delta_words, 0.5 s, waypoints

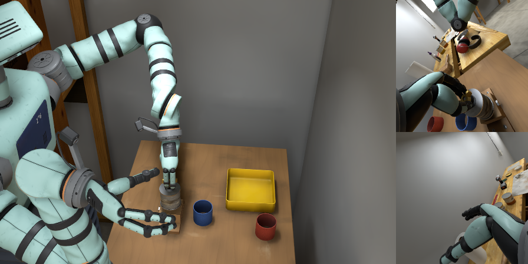R -62 503 494, 95 7 30, 29 13 -95, 81, tips 13 -10 103, 18 89 104, 3 90 105. L -83 827 865, 0 100 1, -16 -1 99, 11, tips 13 -27 104, 20 -50 105, 6 -51 105. Base. Camera 965, 0 61 79, 100 1 0

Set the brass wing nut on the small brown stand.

R right 1 down 1 tipaway 0 L left 2 up 23 near 5 tipnear 1 ccw 18 close 11t501493498i499505499m500506498 B500500500
